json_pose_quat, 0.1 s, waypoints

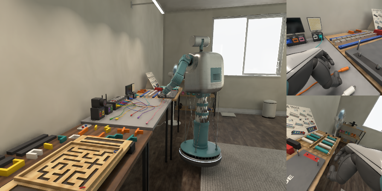R 541 -235 188, 33 27 -91, 64 -77 0, 9, tips 18 30 106, 18 64 108, 6 43 74. L 324 305 20, 36 -52 -78, -83 -56 -1, 13, tips 17 -27 107, 17 -67 107, 6 -44 74. Base. Camera -1329 1683 436, 82 -55 -18, -56 -83 0
{"right": {"position": [0.541, -0.235, 0.188], "rotation": [0.073, -0.917, -0.335, -0.205], "gripper": 0.009, "thumb": [0.018, 0.030, 0.106], "index": [0.018, 0.064, 0.108], "middle": [0.006, 0.043, 0.074]}, "left": {"position": [0.324, 0.305, 0.020], "rotation": [0.153, 0.833, -0.443, 0.296], "gripper": 0.013, "thumb": [0.017, -0.027, 0.107], "index": [0.017, -0.067, 0.107], "middle": [0.006, -0.044, 0.074]}, "base": [0.000, 0.000, 0.000]}

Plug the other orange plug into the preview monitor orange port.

{"right": {"position": [0.541, -0.234, 0.188], "rotation": [0.074, -0.917, -0.332, -0.206], "index": [0.017, 0.065, 0.108]}, "left": {"position": [0.340, 0.283, 0.000], "rotation": [0.157, 0.832, -0.441, 0.296], "index": [0.017, -0.067, 0.108]}}
